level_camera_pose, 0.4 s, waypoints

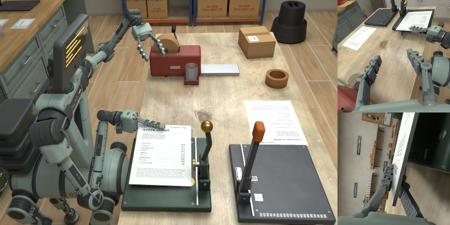R -67 849 994, 95 4 -32, -3 100 3, 3. L -93 698 1325, 42 50 -76, -88 0 -48, 70. Camera 903, -2 61 79, 100 4 0
R483712498595504468497600503003 L477675581542550424412500452070

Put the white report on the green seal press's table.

R483712498595504468497600502043 L477674581
